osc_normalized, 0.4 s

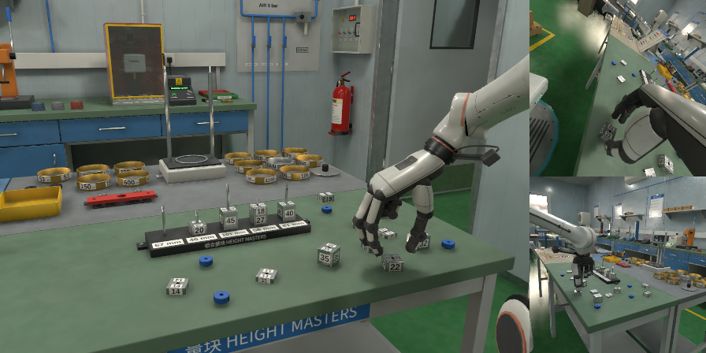R 413 -19 832, 0 1 -100, 33 94 1, 50, tips 21 31 177, 34 102 178, 9 103 178, -14 57 93, -30 55 84. Base. Camera -243 532 1219, 89 -36 -29, -38 -93 1

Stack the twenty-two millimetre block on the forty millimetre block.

[-0.003, 0.003, -0.041, 0.000, 0.000, 0.000, 0.26, 0.000, 0.000, 0.000, 0.000, 0.000, 0.000, 0.000, 0.000, 0.000, 0.000, 0.000, 0.000, 0.000, 0.000, 0.000, 0.000, 0.000, 0.000]
